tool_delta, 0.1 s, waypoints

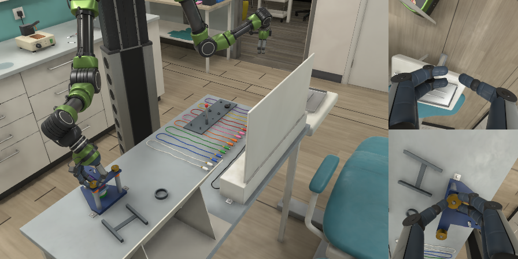R -366 774 860, 0 100 0, -98 0 22, 16, tips 0 -18 144, 12 17 145, -12 15 145. L 371 727 1881, 0 100 0, 34 0 94, 17, tips 0 18 130, 12 -17 131, -12 -16 130. Base. Camera 909, -2 55 83, 100 3 0

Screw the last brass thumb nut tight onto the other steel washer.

R500500499500500494484t500530485i500475489m500478490 L500500500500500500499t500499500i500500500m500500500 B500500500
